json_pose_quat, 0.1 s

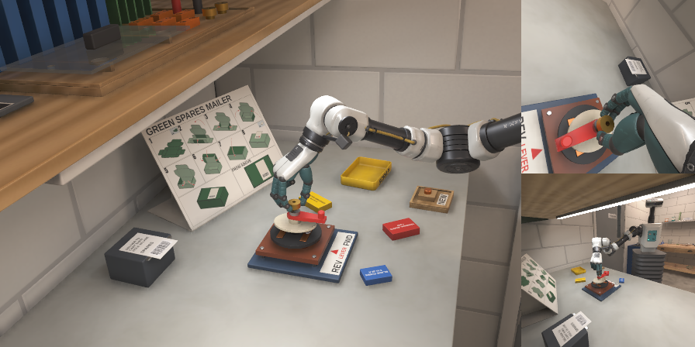R 517 -479 995, 0 -1 -100, 99 13 0, 21, tips 15 27 124, 24 64 125, 7 64 125, -10 42 57, -22 42 51. Base. Camera 805 564 1620, -18 -88 -45, -97 24 -8
{"arm": {"position": [0.517, -0.479, 0.995], "rotation": [0.001, 0.659, 0.752, -0.004], "gripper": 0.021, "thumb": [0.015, 0.027, 0.124], "index": [0.024, 0.064, 0.125], "middle": [0.007, 0.064, 0.125], "ring": [-0.010, 0.042, 0.057], "little": [-0.022, 0.042, 0.051]}, "base": [0.000, 0.000, 0.000]}

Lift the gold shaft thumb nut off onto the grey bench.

{"arm": {"position": [0.518, -0.479, 0.996], "rotation": [-0.002, 0.484, 0.875, 0.000], "gripper": 0.007, "thumb": [0.016, 0.042, 0.120], "index": [0.023, 0.057, 0.123], "middle": [0.006, 0.056, 0.122], "ring": [-0.010, 0.042, 0.056], "little": [-0.021, 0.041, 0.052]}, "base": [0.000, 0.000, -0.001]}
